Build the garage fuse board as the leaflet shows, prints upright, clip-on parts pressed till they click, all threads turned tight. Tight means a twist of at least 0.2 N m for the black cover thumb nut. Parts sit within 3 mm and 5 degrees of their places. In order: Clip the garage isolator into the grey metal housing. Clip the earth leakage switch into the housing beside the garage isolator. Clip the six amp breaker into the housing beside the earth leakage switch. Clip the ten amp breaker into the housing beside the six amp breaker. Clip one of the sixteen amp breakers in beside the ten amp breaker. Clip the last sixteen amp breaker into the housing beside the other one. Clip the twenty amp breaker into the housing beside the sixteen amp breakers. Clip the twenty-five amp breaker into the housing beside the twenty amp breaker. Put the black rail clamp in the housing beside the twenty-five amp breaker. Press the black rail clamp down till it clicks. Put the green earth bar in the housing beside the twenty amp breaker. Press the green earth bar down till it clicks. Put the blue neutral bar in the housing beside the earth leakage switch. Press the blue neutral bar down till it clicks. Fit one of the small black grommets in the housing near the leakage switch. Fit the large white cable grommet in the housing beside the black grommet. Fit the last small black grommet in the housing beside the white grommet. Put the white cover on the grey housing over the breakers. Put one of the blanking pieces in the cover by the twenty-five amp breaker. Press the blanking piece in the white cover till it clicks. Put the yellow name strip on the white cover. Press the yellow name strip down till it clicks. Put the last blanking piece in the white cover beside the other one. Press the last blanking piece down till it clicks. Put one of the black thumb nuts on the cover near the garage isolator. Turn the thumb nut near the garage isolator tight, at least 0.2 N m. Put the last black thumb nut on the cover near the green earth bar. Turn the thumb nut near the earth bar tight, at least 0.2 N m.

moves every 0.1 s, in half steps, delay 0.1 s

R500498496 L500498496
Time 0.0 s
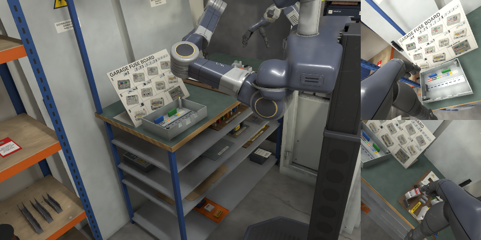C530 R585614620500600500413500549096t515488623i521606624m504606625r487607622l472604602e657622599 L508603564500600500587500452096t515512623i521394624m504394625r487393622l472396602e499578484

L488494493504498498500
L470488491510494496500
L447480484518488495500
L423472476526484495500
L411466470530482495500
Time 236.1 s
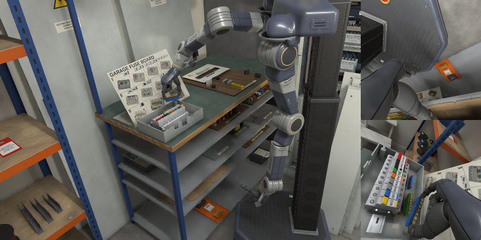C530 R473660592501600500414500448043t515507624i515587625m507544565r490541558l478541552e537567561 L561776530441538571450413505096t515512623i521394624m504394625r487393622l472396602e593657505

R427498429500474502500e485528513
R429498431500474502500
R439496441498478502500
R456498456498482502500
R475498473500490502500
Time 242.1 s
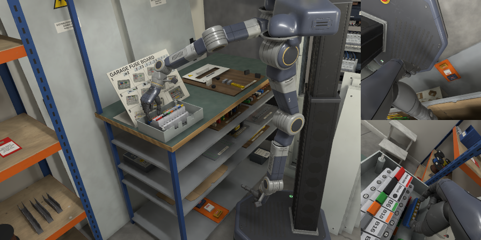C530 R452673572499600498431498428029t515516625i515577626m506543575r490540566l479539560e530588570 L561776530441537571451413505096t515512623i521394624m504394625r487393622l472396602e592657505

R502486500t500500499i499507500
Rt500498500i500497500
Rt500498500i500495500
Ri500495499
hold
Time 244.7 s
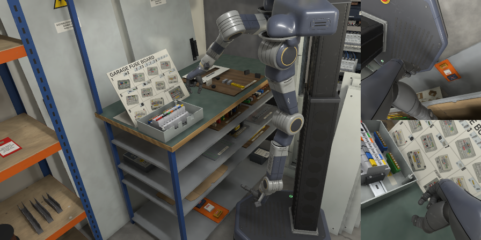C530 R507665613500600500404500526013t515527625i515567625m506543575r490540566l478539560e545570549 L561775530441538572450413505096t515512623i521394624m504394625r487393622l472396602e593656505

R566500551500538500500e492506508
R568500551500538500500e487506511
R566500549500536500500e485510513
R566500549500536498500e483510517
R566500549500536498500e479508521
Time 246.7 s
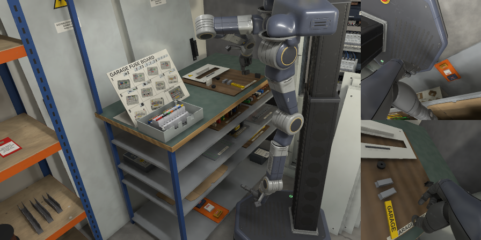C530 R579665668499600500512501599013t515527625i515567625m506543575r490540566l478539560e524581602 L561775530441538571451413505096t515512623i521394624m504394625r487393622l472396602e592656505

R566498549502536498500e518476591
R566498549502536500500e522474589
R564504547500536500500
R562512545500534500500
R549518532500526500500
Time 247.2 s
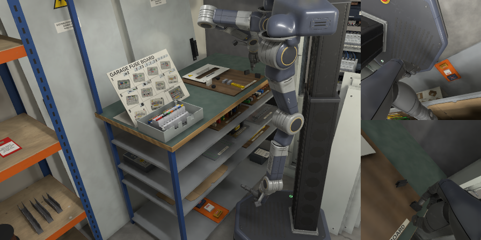C530 R599666683500600500549501587013t515527625i515567625m506543575r490540566l478539560e532574633 L561775531441538571451413505096t515512623i521394624m504394625r487393622l472396602e593656505

R525522517500514498500
R510518504502506498500
R504508498
hold
R500498498
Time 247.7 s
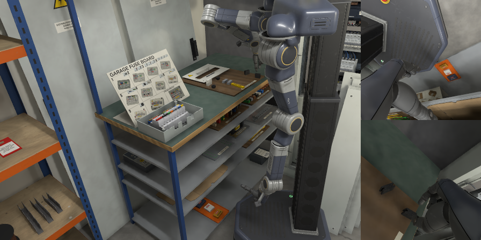C530 R604670687500600500558500582013t515527625i515567625m506543575r490540566l478539560e534577637 L561775531441538571450413505096t515512623i521394624m504394625r487393622l472396602e593656505

hold
Re498506496
Re489530481
Re481552469
Re482562461
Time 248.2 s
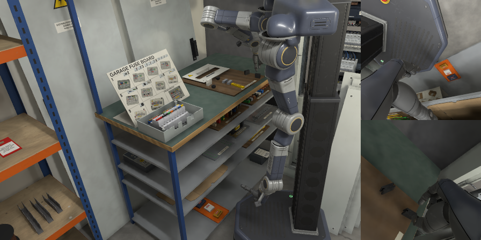C530 R604670687500600500558500582013t515527625i515567625m506543575r490540566l478539560e531583633 L561775531441538571450413505096t515512623i521394624m504394625r487393622l472396602e593656505

Re488570459
Re492574458
Re498578456
Re506582454
Re512584453
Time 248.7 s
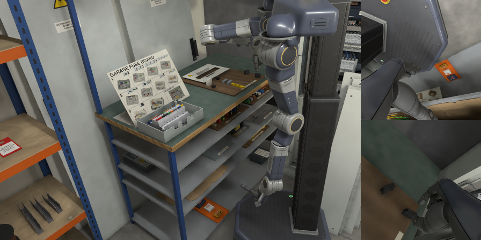C530 R604670687500600500558500582013t515527625i515567625m506543575r490540566l478539560e530604620 L561775531441538571450413505096t515512623i521394624m504394625r487393622l472396602e593656505

Re520584455
Re522568465
hold
hold
hold
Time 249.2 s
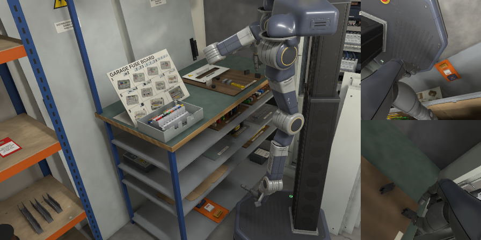C530 R604670687500600500558500582013t515527625i515567625m506543575r490540566l478539560e533617613 L561775531441538571450413505096t515512623i521394624m504394625r487393622l472396602e593657505

R502502498
R502518496
R500534494
R500540494498500502500
R502536496
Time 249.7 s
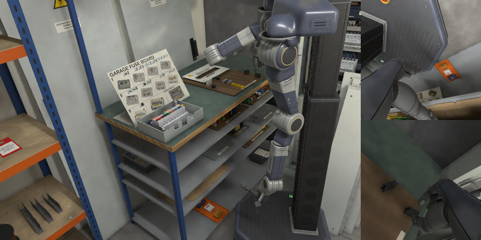C530 R604676686500600500558500582013t515527625i515567625m506543575r490540566l478539560e534620612 L561776531441538571450413505096t515512623i521394624m504394625r487393622l472396602e593657505

R504520498500500500500
hold
hold
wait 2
R502500496
hold
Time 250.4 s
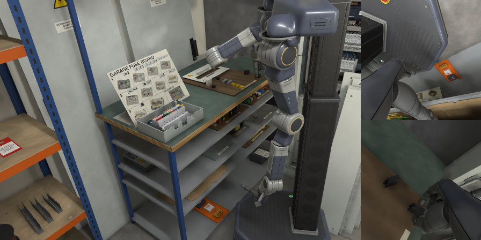C530 R604679686500600500558501582013t515527625i515567625m506543575r490540566l478539560e535621611 L561775531441538571450413505096t515512623i521394624m504394625r487393622l472396602e593657505

R502498496
hold
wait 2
Rt500506500i500497501
hold
Rt500506500i500495500
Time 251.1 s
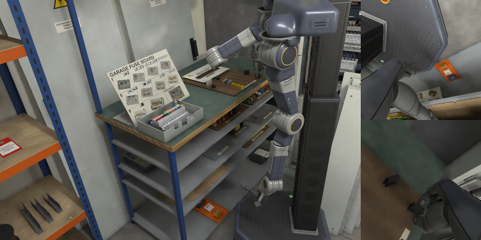C530 R604679686500600500558501582010t515530625i515566626m506543575r490540566l478539560e535621611 L561775531441538571450413505096t515512623i521394624m504394625r487393622l472396602e593657505

Rt500505500i500493500
Rt499505500i500493500
Rt500505500i501494500
Rt500502499i501496499
Rt501507497i501492497m500500498r500500498l501500498
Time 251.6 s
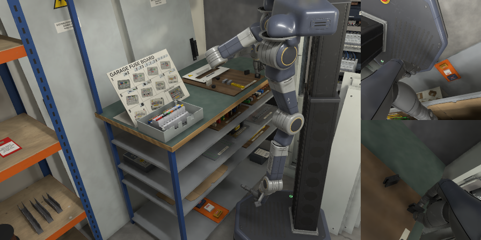C530 R604679686500600500558500582001t515535625i516560627m506543575r490540566l478539560e535621611 L561775531441538571450413505096t515512623i521394624m504394625r487393622l472396602e593657505

R500498498t501508497i501491497m500500497r500500497
R500494500t501509497m500500497r500500497l501500497
R502482500m500500497r500500497
R502462498t501508498m500500497r500500497l500500497
R502438498m500500497r500500497
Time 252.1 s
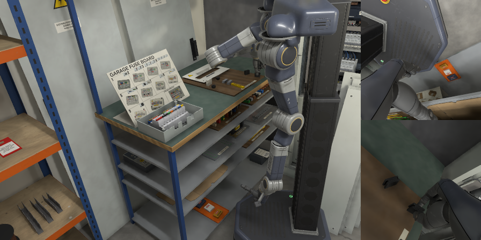C530 R604675686500600500558501582001t515536624i516559626m506544570r490540562l479539556e534620612 L561775531441538571451413505096t515512623i521394624m504394625r487393622l472396602e593657505

R504418498
R502408498m500500497r500501498l500501498
R502404498e485452525
R502404498m500500497r500501498e485446527
R502404498e489448528
